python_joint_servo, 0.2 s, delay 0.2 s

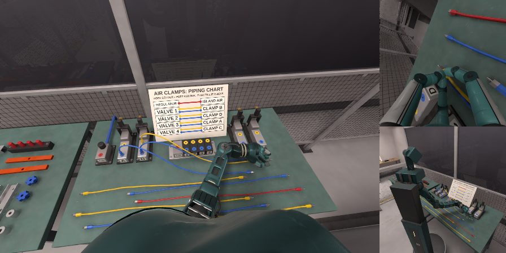R joints 60 22 66 -92 -62 -88, 175 -555 60, -41 -66 -63, 33 54 -78, 0, tips 0 -1 151, 10 6 152, -10 6 152. Torso joints 710. Base. Head -34 51. Camera 93 -43 750, 52 -35 -78, -56 -83 0
arm.servo_j([1.042, 0.386, 1.158, -1.605, -1.085, -1.534])
arm.gripper.move(0.000)
arm.move_thumb(0.000, -0.001, 0.151)
arm.move_index(0.010, 0.006, 0.152)
arm.move_middle(-0.010, 0.006, 0.152)
torso.move(0.710)
base.move(0.000, 0.000, 0.000)
head.move(-0.593, 0.889)

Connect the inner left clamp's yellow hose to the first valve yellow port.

arm.servo_j([0.951, 0.405, 1.420, -1.200, -1.252, -1.986])
arm.gripper.move(0.014)
arm.move_thumb(0.000, 0.016, 0.139)
arm.move_index(-0.013, -0.008, 0.134)
arm.move_middle(0.014, -0.008, 0.134)
